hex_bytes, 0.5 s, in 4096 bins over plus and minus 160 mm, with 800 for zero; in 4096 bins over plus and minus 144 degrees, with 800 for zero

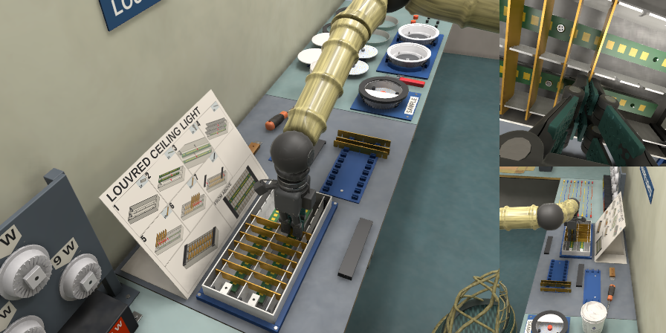R 42 765 644, -1 100 0, 45 0 89, 1. Camera 812, -5 66 75, 100 8 0

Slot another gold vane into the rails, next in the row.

80680B83E800800800FFF
